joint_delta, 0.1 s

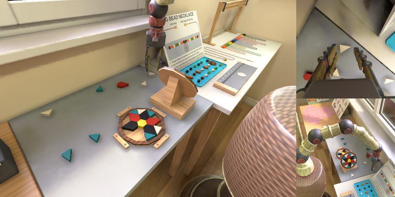R joints -17 38 28 75 1 39 41, 663 196 815, 0 1 -100, -42 -91 -1, 47. Torso joints 223. Camera 7 527 1202, 69 -33 -64, -39 -92 5

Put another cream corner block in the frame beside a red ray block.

R499514504493500489496500
